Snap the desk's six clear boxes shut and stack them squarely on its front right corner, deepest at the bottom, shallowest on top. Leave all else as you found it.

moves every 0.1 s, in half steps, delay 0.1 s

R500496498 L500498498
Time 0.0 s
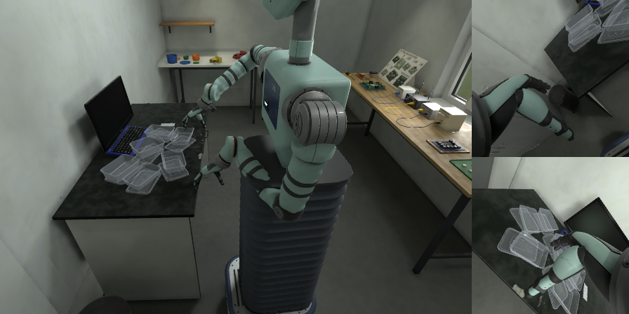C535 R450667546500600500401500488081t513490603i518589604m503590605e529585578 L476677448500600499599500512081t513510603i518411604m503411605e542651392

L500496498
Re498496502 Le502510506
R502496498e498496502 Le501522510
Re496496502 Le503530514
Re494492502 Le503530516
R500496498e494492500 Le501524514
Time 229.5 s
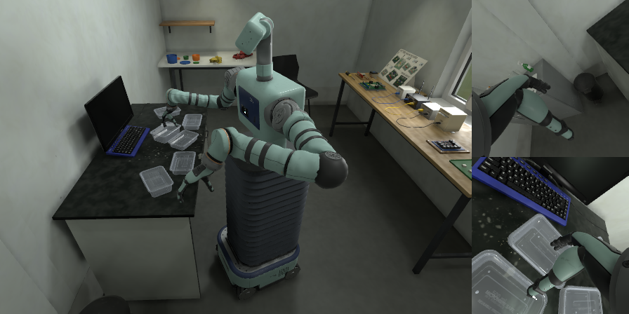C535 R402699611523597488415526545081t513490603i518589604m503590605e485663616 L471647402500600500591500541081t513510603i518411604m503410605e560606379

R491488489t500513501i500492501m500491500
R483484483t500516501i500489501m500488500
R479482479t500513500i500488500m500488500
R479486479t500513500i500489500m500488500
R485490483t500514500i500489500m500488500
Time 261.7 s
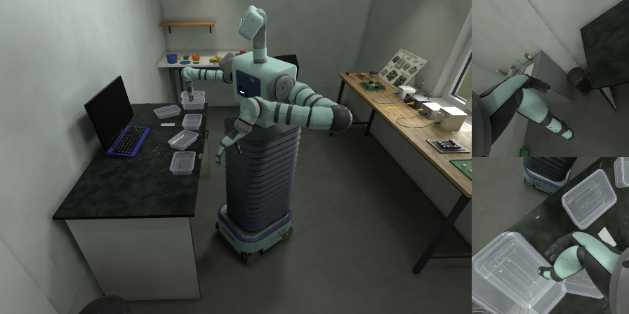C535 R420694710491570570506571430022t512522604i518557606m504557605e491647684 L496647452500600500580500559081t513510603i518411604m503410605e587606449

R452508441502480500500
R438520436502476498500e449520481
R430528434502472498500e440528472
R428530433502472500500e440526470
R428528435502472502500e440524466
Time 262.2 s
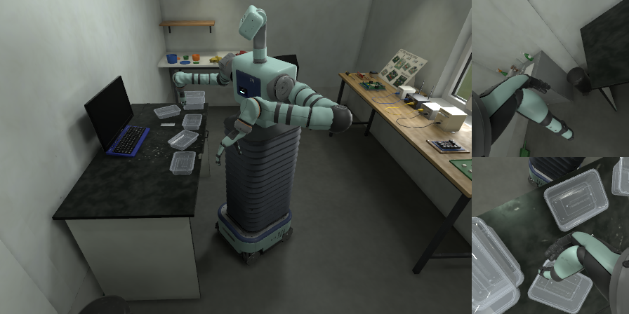C535 R404699693476569569522573435022t512522604i518557606m504557605e476653679 L496647452500600500580500559081t513510603i518411604m503410605e587606449

R436526440502474502500
R447522449502478500500
R464514464502482500500
R479508479500490502500
R493502492500496502500
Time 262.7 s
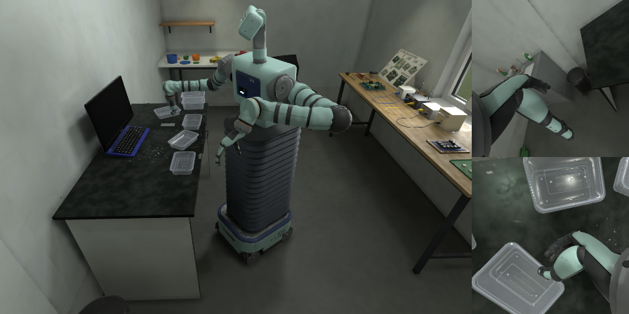C535 R388706679463567564534574442022t512522604i518557606m504557605e465656672 L495647452500600500580500559081t513510603i518411604m503410605e588606449

R498498498
hold
hold
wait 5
R504496502
hold
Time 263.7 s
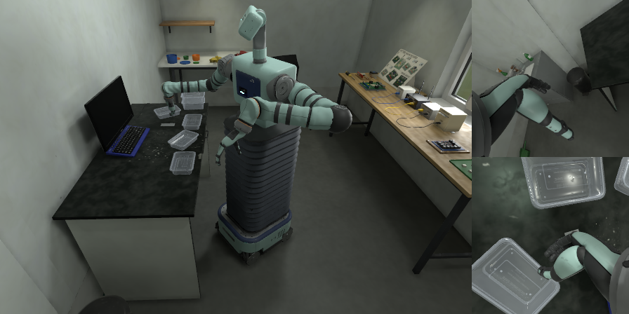C535 R387706679462567564535574443022t512522604i518557606m504557605e465656672 L496647452500600500580500559081t513510603i518411604m503410605e588606449

hold
hold
R500504506
R495510512
R493516518
R491520521
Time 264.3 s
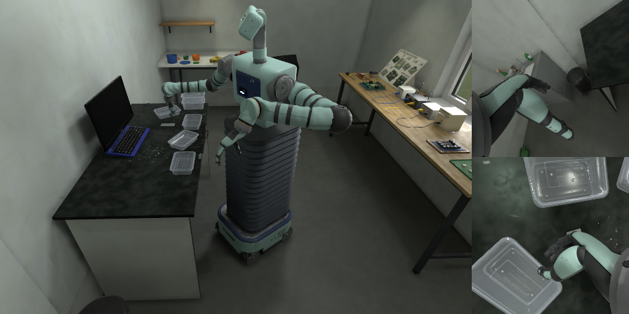C535 R386709681462567564535574443022t512522604i518557606m504557605e464657671 L495647452500600500580500559081t513510603i518411604m503410605e587606449

R491518521
R493514518
R495508512
R498502506
R500498502
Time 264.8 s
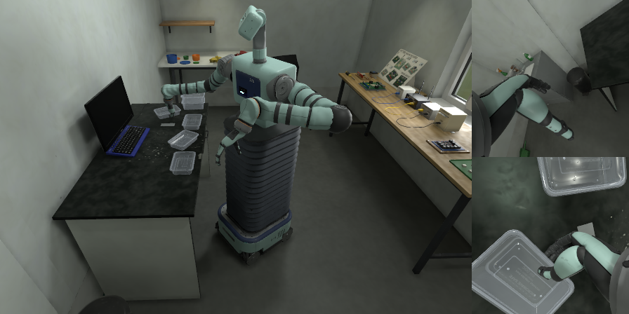C535 R384713685462567564535574443022t512522604i518557606m504557605e461657669 L495647452500600500580500559081t513510603i518411604m503410605e588606449

hold
R502498500
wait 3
Rt500504500i500494500m500495500
hold
Rt500504500i500494500m500495500
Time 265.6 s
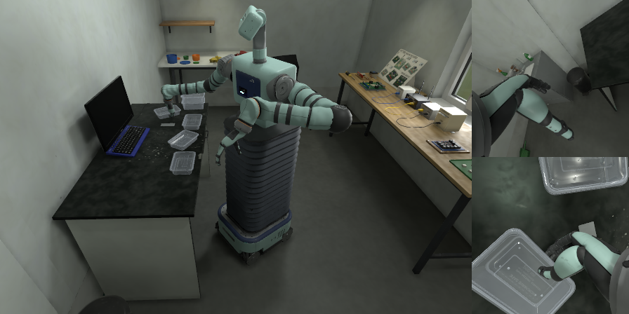C535 R384714685462567564535574443016t512524604i518553606m504553605e461657669 L495647452500600500580500559081t513510603i518411604m503410605e588606449

Rt500504501i500493500m500495500
Ri500494500m500495500
Rt500504500i500493499m500495500
Rt500506500i500493500m500495500
Rt500502500i500497500m500495500
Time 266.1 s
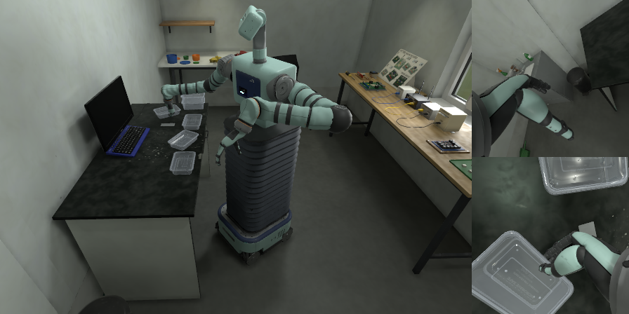C535 R384714685462567564535574443006t512528605i518546606m504547606e461657669 L496647452500600500580500559081t513510603i518411604m503410605e588606449

Rt500504499i500497499m500499499
Rt501510496i499494497m500498498
Rt502515495i499491496m500498498
Rt502516494i499491496m500496498
hold
